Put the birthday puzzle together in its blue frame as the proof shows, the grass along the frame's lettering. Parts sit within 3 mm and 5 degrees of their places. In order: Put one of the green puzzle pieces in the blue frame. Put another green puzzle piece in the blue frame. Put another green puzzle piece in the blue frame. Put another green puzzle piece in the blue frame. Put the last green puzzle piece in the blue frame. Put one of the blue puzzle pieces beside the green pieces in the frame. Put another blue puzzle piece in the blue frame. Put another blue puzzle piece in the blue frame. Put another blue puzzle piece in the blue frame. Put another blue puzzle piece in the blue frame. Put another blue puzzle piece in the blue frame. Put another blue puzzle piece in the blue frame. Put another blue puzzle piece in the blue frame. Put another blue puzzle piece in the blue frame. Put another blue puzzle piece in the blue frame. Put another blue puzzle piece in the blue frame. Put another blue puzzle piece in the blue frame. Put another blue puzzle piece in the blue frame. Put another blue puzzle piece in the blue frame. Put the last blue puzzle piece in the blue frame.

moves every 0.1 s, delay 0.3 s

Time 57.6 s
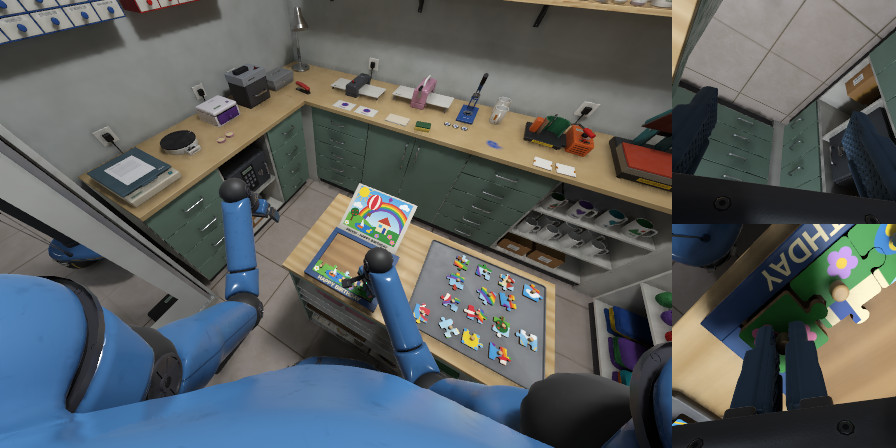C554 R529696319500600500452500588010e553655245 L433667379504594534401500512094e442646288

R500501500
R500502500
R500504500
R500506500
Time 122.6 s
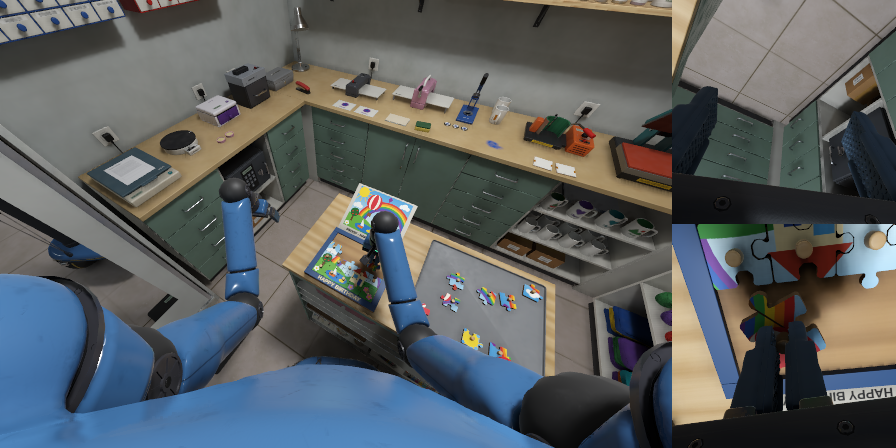C554 R533690348500600500413501549010e549649271 L433667379504594534401500512094e442646288

R478508512501510501500
R490509505
R497508501500501501500
R500505500
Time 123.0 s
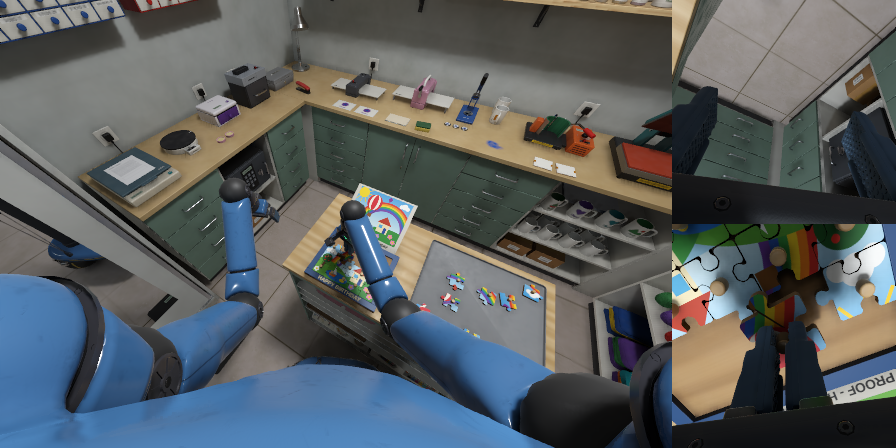C554 R512691358501600499432501573010e539641284 L434667379504594534401500512094e443646288

hold
R500501501
hold
hold
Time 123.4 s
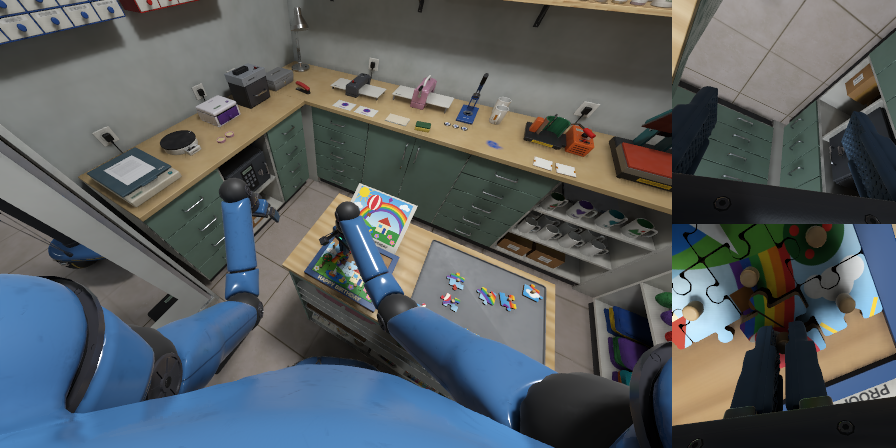C554 R509695360500600500435500576010e538640285 L433667379504594534401500512094e442646288

R500501500
R500502500
R500504500
R500506500
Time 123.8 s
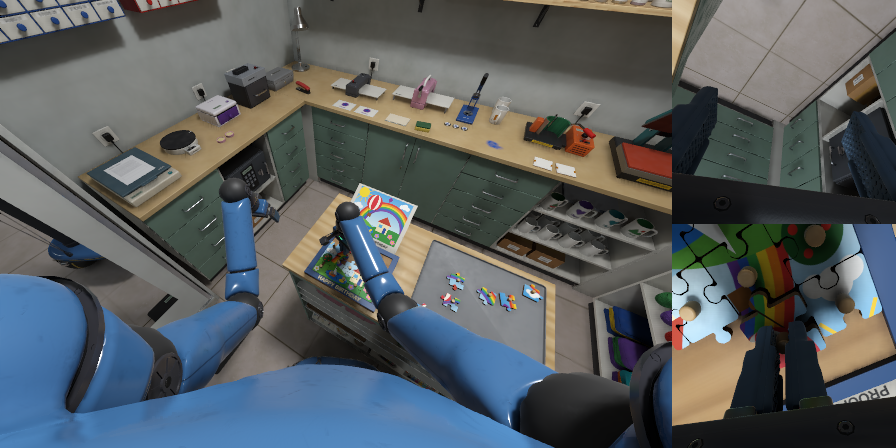C554 R510695360500600500435500576010e538640285 L433667379504594534401500512094e442646288

R500507499
R500506499
hold
R500501500
